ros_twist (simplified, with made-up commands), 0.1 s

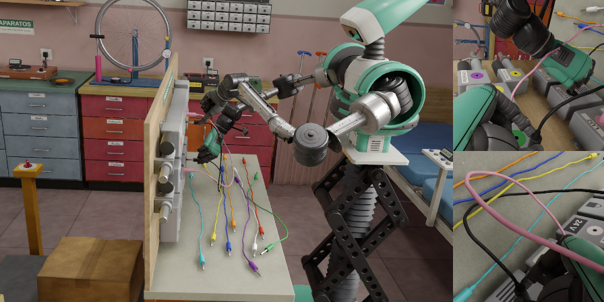R 562 -151 926, 66 -30 -69, -4 91 -42, 4, tips 16 33 124, 16 58 126, 6 45 64, -11 43 57, -22 42 52. L 561 -16 1126, 65 -2 -76, 14 99 9, 2, tips 16 -34 125, 16 -59 126, 7 -44 64, -10 -42 57, -22 -42 52. Base. Camera 561 1454 1590, -6 -93 -36, -100 4 6

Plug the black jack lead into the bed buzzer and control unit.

right_twist: {linear: {x: 0.008, y: -0.001, z: 0.001}, angular: {x: 0.00, y: 0.00, z: 0.00}}
right_gripper: {position: 0.000}
right_thumb: {thumb_x: 0.000, thumb_y: 0.000, thumb_z: 0.000}
right_index: {index_x: 0.000, index_y: 0.000, index_z: 0.000}
right_middle: {middle_x: 0.000, middle_y: 0.000, middle_z: 0.000}
right_ring: {ring_x: 0.000, ring_y: 0.000, ring_z: 0.000}
right_little: {little_x: 0.000, little_y: 0.000, little_z: 0.000}
left_twist: {linear: {x: 0.011, y: 0.001, z: 0.004}, angular: {x: 0.00, y: 0.00, z: 0.00}}
left_gripper: {position: 0.000}
left_thumb: {thumb_x: 0.000, thumb_y: 0.000, thumb_z: 0.000}
left_index: {index_x: 0.000, index_y: 0.000, index_z: 0.000}
left_middle: {middle_x: 0.000, middle_y: 0.000, middle_z: 0.000}
left_ring: {ring_x: 0.000, ring_y: 0.000, ring_z: 0.000}
left_little: {little_x: 0.000, little_y: 0.000, little_z: 0.000}
cmd_vel: {linear: {x: 0.000, y: 0.000}, angular: {z: 0.00}}
